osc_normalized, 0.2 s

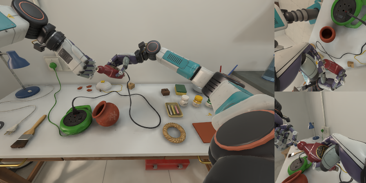R 574 -336 976, 8 78 -61, 98 6 21, 67, tips 15 11 122, 20 94 122, 3 92 123, -13 94 121, -28 99 99. L 561 -246 1021, 14 -87 -47, 73 -23 64, 0, tips 18 -37 104, 19 -58 104, 7 -32 76, -8 -29 68, -17 -30 59. Camera 140 -63 1201, 57 -59 -58, -72 -70 0

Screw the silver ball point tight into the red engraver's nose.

[0.000, 0.000, 0.000, 0.000, 0.000, 0.000, -0.11, 0.000, 0.000, 0.000, 0.000, 0.000, 0.000, 0.000, 0.000, 0.000, 0.000, 0.000, 0.000, 0.000, 0.000, 0.000, -0.003, 0.002, -0.004, 0.049, -0.314, -0.170, 1.00, 0.000, 0.000, 0.000, 0.000, 0.000, 0.000, 0.000, 0.002, -0.008, 0.001, 0.001, -0.014, -0.001, -0.006, -0.008]
